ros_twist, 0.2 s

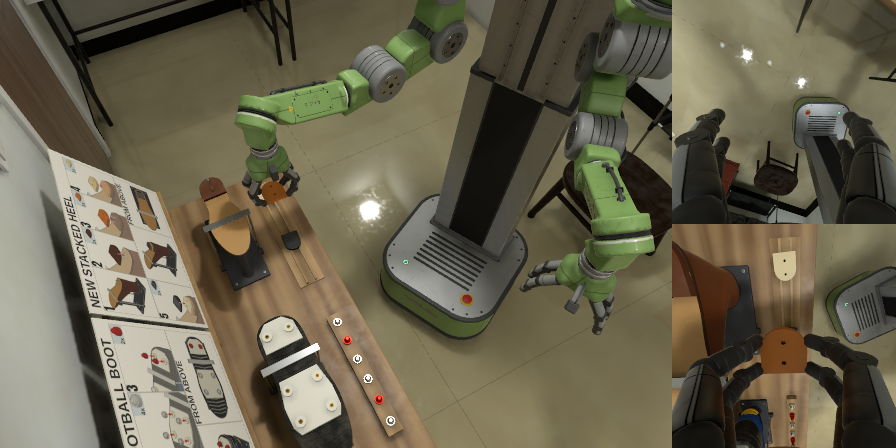R 511 -335 942, 1 0 -100, -89 46 -1, 43, tips 19 -30 146, 18 29 145, -18 32 146, -18 -32 146. L 398 326 987, 0 0 -100, 0 -100 0, 126, tips 18 74 147, 18 -74 147, -18 -74 147, -18 74 147. Base. Camera 971 230 1922, -41 -34 -85, -60 80 -3

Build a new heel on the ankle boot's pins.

right_twist: {linear: {x: 0.058, y: -0.178, z: 0.100}, angular: {x: 0.03, y: 0.00, z: 0.03}}
right_gripper: {position: 0.028}
right_thumb: {thumb_x: 0.000, thumb_y: 0.000, thumb_z: 0.000}
right_index: {index_x: 0.000, index_y: 0.000, index_z: 0.000}
right_middle: {middle_x: 0.000, middle_y: 0.000, middle_z: 0.000}
right_ring: {ring_x: 0.000, ring_y: 0.000, ring_z: 0.000}
left_twist: {linear: {x: 0.000, y: 0.000, z: 0.000}, angular: {x: 0.00, y: 0.00, z: 0.00}}
left_gripper: {position: 0.126}
left_thumb: {thumb_x: 0.000, thumb_y: 0.000, thumb_z: 0.000}
left_index: {index_x: 0.000, index_y: 0.000, index_z: 0.000}
left_middle: {middle_x: 0.000, middle_y: 0.000, middle_z: 0.000}
left_ring: {ring_x: 0.000, ring_y: 0.000, ring_z: 0.000}
cmd_vel: {linear: {x: 0.000, y: 0.000}, angular: {z: 0.00}}
